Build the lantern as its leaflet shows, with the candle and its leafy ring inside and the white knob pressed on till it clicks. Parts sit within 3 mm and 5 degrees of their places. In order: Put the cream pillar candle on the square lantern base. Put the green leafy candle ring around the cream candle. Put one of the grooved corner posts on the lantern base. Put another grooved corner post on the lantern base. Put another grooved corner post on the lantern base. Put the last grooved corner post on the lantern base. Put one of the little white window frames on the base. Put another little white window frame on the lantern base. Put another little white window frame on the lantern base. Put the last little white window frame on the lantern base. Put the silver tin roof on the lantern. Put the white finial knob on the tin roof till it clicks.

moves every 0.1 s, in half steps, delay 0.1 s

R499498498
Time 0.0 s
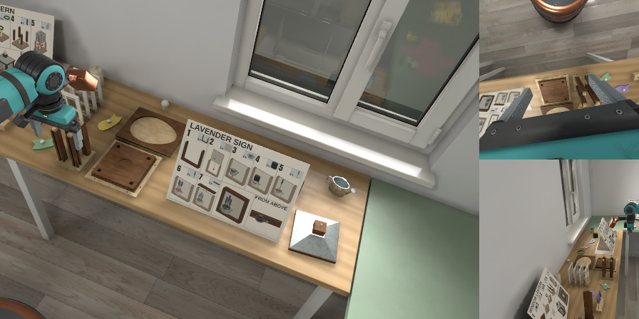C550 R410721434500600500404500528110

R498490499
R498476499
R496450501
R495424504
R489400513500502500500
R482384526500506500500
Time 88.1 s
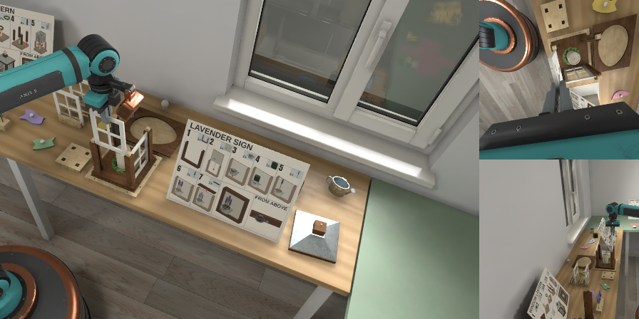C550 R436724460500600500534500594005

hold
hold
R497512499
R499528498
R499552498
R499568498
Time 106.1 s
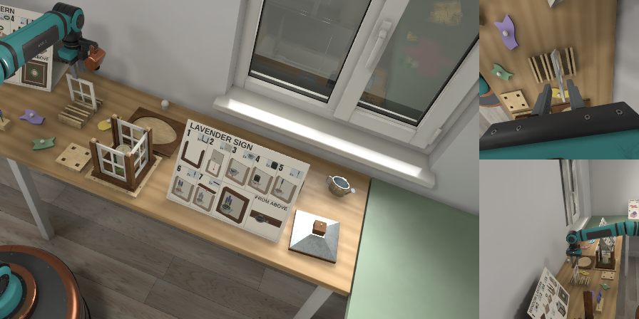C550 R389757547500600500534500594030

R499548498
R499528498
hold
hold
hold
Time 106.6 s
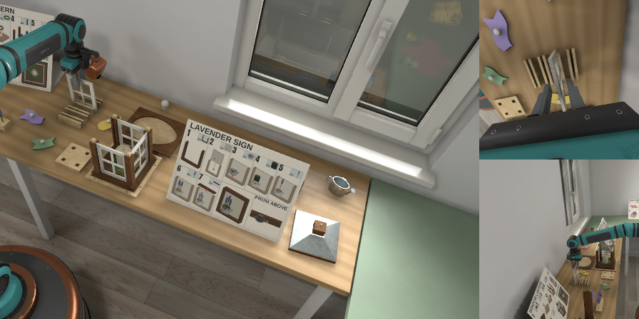C550 R389766547500600500534500594030

R501498497500500500470
hold
hold
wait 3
R499482498
R499462498
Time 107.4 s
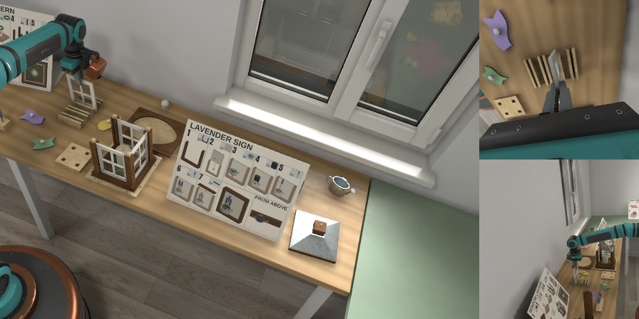C550 R389766547500600500534500594005

R502432493502496499500
R505412485502492499500
R519408464500476500500
R532414440500460500500
R549422414500442500500
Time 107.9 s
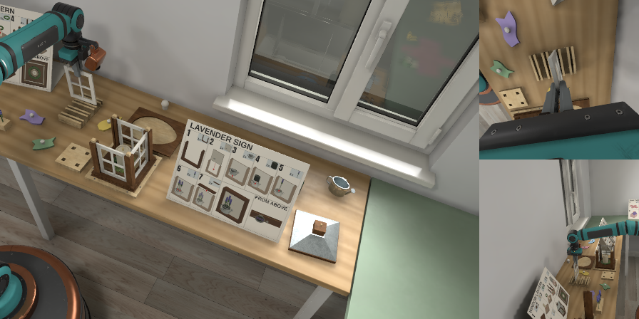C550 R390753545500600500529500596005

R558420396500432500500
R563420386500426500500
R564420384500422498500
R565420385500422498500
R566418385498422498500
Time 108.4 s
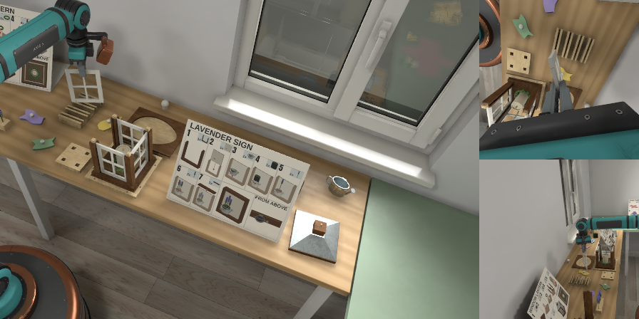C550 R402736524499600501480499598005

R565418385498422499500
R564418384498422499500
R563420386500422500500
R560422387498424499500
R556432398499432499500
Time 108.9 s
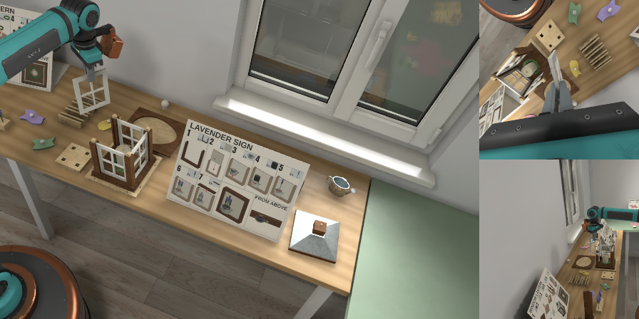C550 R417717497499600501426499567005

R548446413499442498500
R536480434499456498500
R525512453499468498500
R513536475
R506538489500492500500
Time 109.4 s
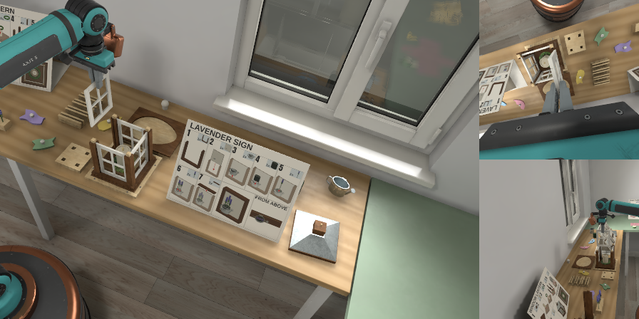C550 R426711482500600500407500537005

R501526496
hold
hold
hold
hold
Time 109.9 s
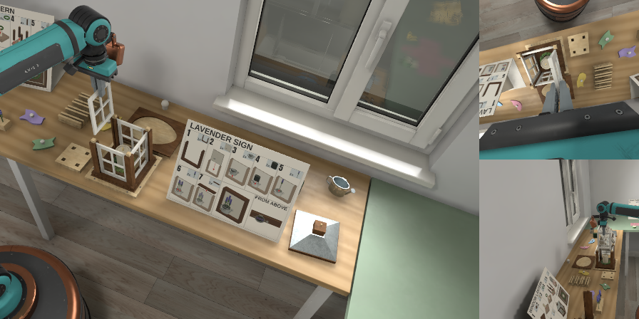C550 R427716481500600500406500533005

hold
hold
R496498499
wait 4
R497508499
R497520499
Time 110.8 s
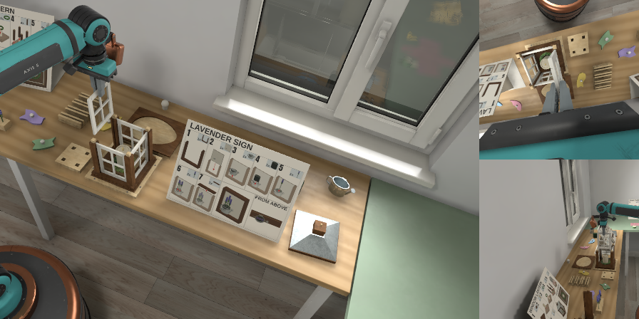C550 R427716481500600500406500533005

R497528499
R497528499
R497526497
R499522498
R499514498
